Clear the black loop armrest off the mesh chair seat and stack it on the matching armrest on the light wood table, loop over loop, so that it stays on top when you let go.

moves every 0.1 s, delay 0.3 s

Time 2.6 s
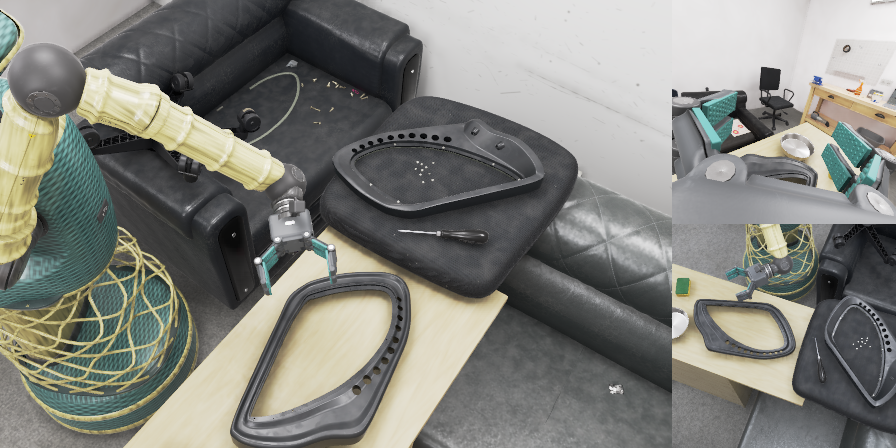C553 R482756405517507402402508484112e384671446

hold
R505501506501499502500
R513503514503497504500
R521505524506496507500
R528506531508494510495e510506494
R532507535509492511500e513508492
R533509536509491512497e515509493
R534509537509490512500e516510493
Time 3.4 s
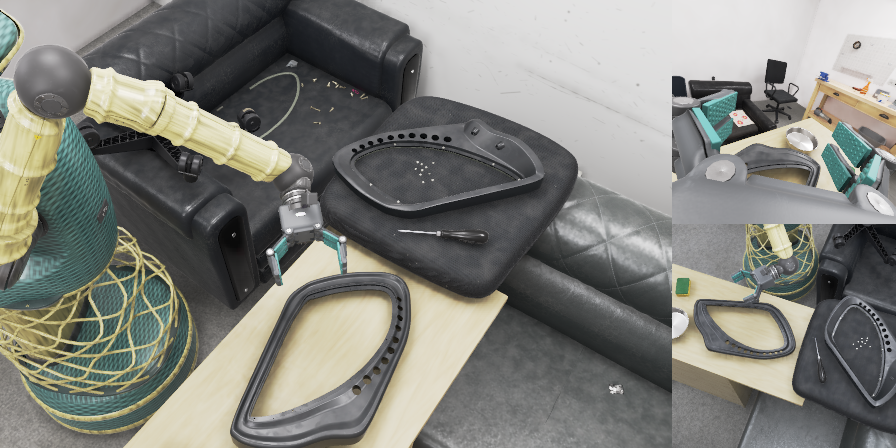C553 R491758415521517404402500478106e387673446

R534508536509490512495e516512492
R534508535509489512500e517513492
R532509535509489511494e517513492
R532508534508488511500e518514493
R531509533508487511494e518515492
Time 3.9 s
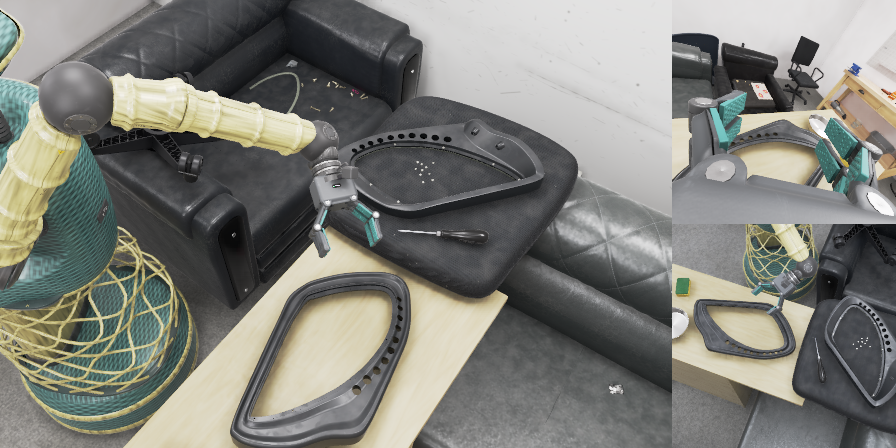C553 R509763435531539413410483460098e397680443

R530509532508487510500e518516492
R530509532508487509494e518517492
R529509531508487509500
R528509530508486509495
R527509529508485508500
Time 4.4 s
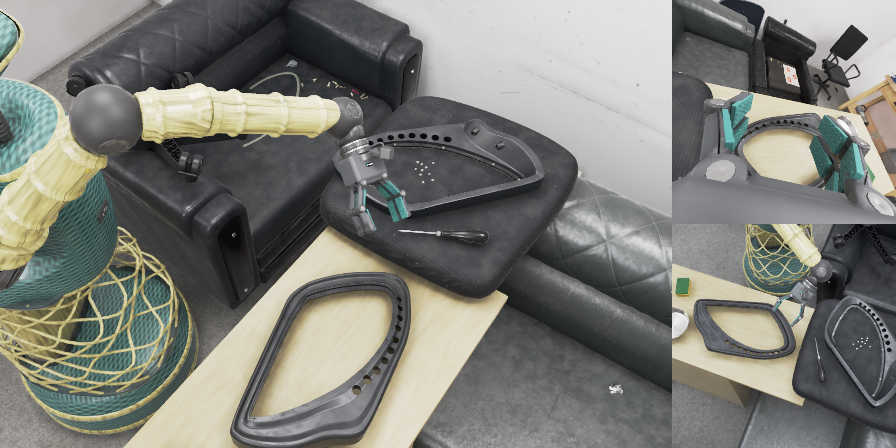C553 R526768454539558429426474438077e407689439

R527509528508485508495
R526509527508485508500e519522491
R525510526507485507496e519523490
R524510524507484506500
R523510524507484505500
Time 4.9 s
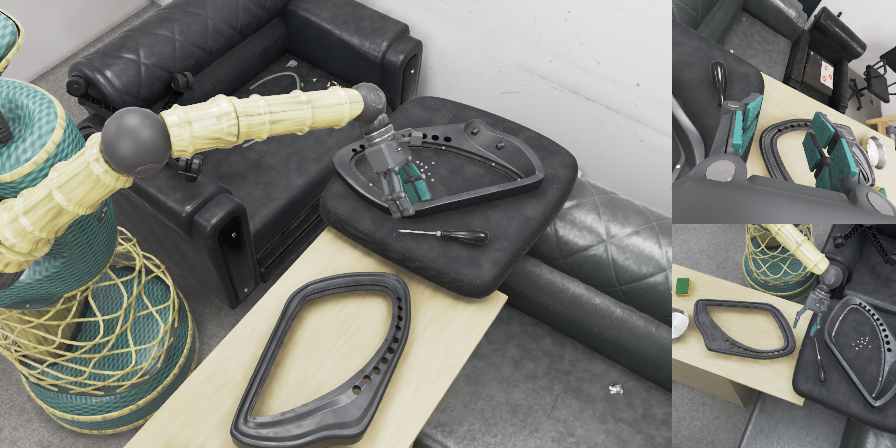C553 R541773470544574449450473418066e417700436

R522509523507484505500
R521510522507484505500
R520510520507484504500
R519511519508484504497
R518511517508483503500
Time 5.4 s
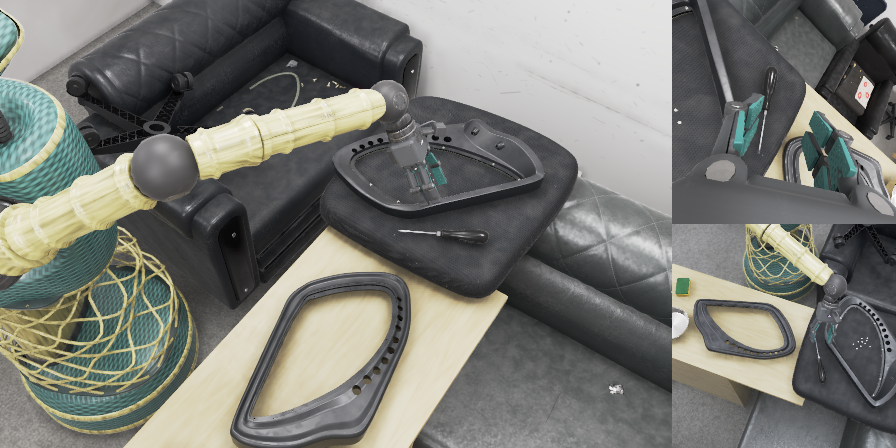C553 R554778483546585473479481404061e427712434

R516511515507483502500e513527488
R514511512507484501500
R512511510506486501500
R510510507505488500500
R506509505504491500500
